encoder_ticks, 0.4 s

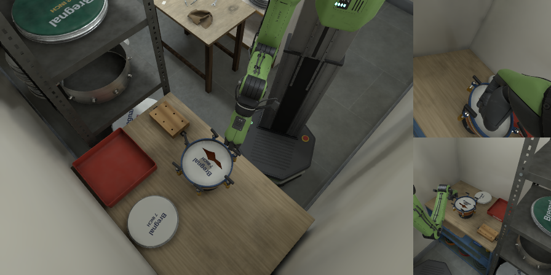R joints 5 6 114 -82 9, 495 -194 221, 0 0 -100, 99 -13 0, 0, tips 21 44 80, 17 48 124, 6 44 75, -10 40 66. Torso joints 895. Base. Camera 935 -157 1116, -43 -15 -89, -33 95 0
2101,2112,3350,1111,2152,0,21,44,80,17,48,124,6,44,75,-10,40,66,895,0,0,2048

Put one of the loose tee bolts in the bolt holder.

2101,2112,3351,1112,2152,3,19,36,109,17,75,129,5,49,97,-10,40,66,895,0,0,2048
